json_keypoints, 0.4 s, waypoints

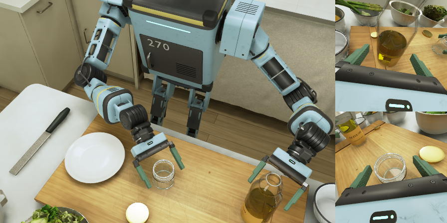R 569 183 1037, 50 75 -44, 83 -55 0, 110. L 521 487 1075, 85 -34 -41, -37 -93 -1, 110. Camera 1013 375 1910, -60 -25 -76, -40 92 1
{"right": {"points": [508.9, 92.9, 1088.9, 514.6, 218.8, 1036.6, 622.9, 147.0, 1036.8]}, "left": {"points": [419.0, 527.0, 1124.1, 496.6, 426.2, 1074.6, 545.1, 546.8, 1076.1]}}

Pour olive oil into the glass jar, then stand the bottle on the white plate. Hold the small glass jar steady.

{"right": {"points": [505.4, 90.0, 1076.2, 511.0, 215.7, 1023.3, 619.3, 143.8, 1023.8]}, "left": {"points": [458.3, 511.7, 1120.9, 536.1, 411.2, 1071.3, 584.5, 531.8, 1073.0]}}
